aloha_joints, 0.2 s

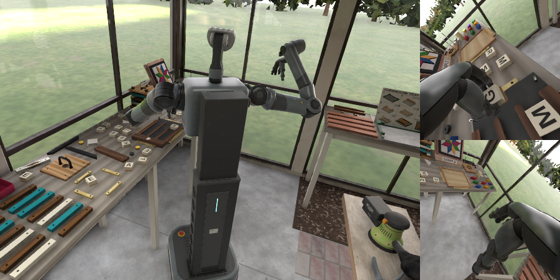R joints -26 73 70 125 93 -98 15, 362 -487 1296, 0 0 -100, 100 0 0, 96, tips 17 -13 122, 29 106 123, 6 107 125, -18 107 121. L joints 33 37 -39 91 45 -57 7, 641 134 918, 0 1 -100, -82 58 0, 35, tips 16 -21 123, 26 -72 124, 6 -72 124, -14 -42 57. Torso joints 745. Base. Camera -1075 324 1744, 83 -24 -51, -23 -97 8
[0.575, 0.651, -0.687, 1.596, 0.781, -1.000, 0.117, 0.36, 0.016, -0.021, 0.123, 0.026, -0.072, 0.124, 0.006, -0.072, 0.124, -0.014, -0.042, 0.057, -0.462, 1.271, 1.220, 2.188, 1.623, -1.711, 0.266, 1.00, 0.017, -0.013, 0.122, 0.029, 0.106, 0.123, 0.006, 0.107, 0.125, -0.018, 0.107, 0.121, 0.745, 0.000, 0.000, 0.000]

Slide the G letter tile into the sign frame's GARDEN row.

[0.564, 0.640, -0.693, 1.572, 0.780, -0.973, 0.105, 0.21, 0.018, -0.040, 0.119, 0.025, -0.062, 0.123, 0.006, -0.062, 0.122, -0.013, -0.042, 0.057, -0.462, 1.271, 1.219, 2.187, 1.623, -1.711, 0.266, 1.00, 0.017, -0.013, 0.122, 0.029, 0.106, 0.124, 0.006, 0.107, 0.125, -0.018, 0.107, 0.121, 0.745, 0.000, 0.000, 0.000]
